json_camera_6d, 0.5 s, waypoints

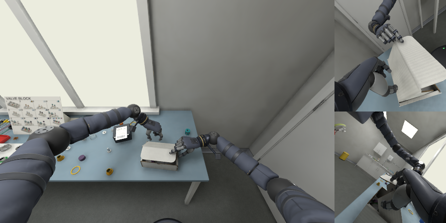R 51 232 608, -70 63 33, -67 -45 -59, 44, tips 15 7 125, 15 88 125, 7 44 76, -10 40 66, -22 39 60. L -73 167 676, -2 81 59, -100 -3 1, 26, tips 15 -19 125, 15 -75 125, 6 -44 74, -10 -40 66, -21 -39 60. Base. Camera 721, 0 -76 -65
{"right": {"position": [0.051, 0.232, 0.608], "rotation": [0.226, 0.635, -0.739, -0.673, -0.447, -0.589], "gripper": 0.044, "thumb": [0.015, 0.007, 0.125], "index": [0.015, 0.088, 0.125], "middle": [0.007, 0.044, 0.076], "ring": [-0.010, 0.040, 0.066], "little": [-0.022, 0.039, 0.060]}, "left": {"position": [-0.073, 0.167, 0.676], "rotation": [-0.028, 0.592, -0.806, -0.999, -0.030, 0.013], "gripper": 0.026, "thumb": [0.015, -0.019, 0.125], "index": [0.015, -0.075, 0.125], "middle": [0.006, -0.044, 0.074], "ring": [-0.010, -0.040, 0.066], "little": [-0.021, -0.039, 0.060]}, "base": [0.000, 0.000, 0.000]}

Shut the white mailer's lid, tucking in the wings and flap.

{"right": {"position": [0.057, 0.229, 0.598], "rotation": [-0.007, 0.638, -0.770, -0.780, -0.485, -0.395], "gripper": 0.042, "thumb": [0.015, 0.007, 0.125], "index": [0.015, 0.085, 0.125], "middle": [0.007, 0.044, 0.076], "ring": [-0.010, 0.040, 0.066], "little": [-0.021, 0.039, 0.060]}, "left": {"position": [-0.027, 0.201, 0.685], "rotation": [-0.045, 0.591, -0.806, -0.999, -0.048, 0.021], "gripper": 0.025, "thumb": [0.015, -0.018, 0.124], "index": [0.015, -0.075, 0.125], "middle": [0.006, -0.044, 0.074], "ring": [-0.010, -0.040, 0.066], "little": [-0.021, -0.039, 0.060]}, "base": [0.000, 0.000, 0.000]}
